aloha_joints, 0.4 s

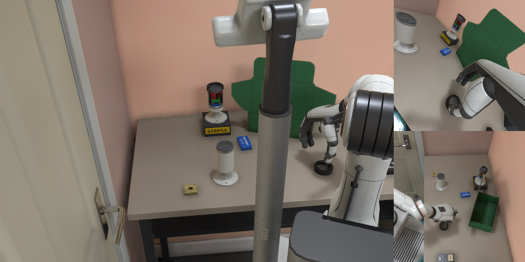R joints 1 -18 134 26 50 -83, 453 107 83, -1 0 -100, 71 70 0, 74, tips 21 19 177, 33 114 178, 9 114 178, -14 57 94, -30 56 85. Torso joints 435. Base. Camera -612 58 854, 76 33 -56, 36 -93 -5
[0.010, -0.306, 2.343, 0.456, 0.871, -1.446, 0.54, 0.021, 0.019, 0.177, 0.033, 0.114, 0.178, 0.009, 0.114, 0.178, -0.014, 0.057, 0.094, -0.030, 0.056, 0.085, 0.435, 0.000, 0.000, 0.000]

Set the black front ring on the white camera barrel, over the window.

[0.135, -0.155, 2.300, 0.540, 0.969, -1.835, 0.55, 0.021, 0.019, 0.177, 0.033, 0.115, 0.178, 0.010, 0.114, 0.178, -0.014, 0.057, 0.094, -0.030, 0.056, 0.084, 0.435, 0.000, 0.000, 0.000]
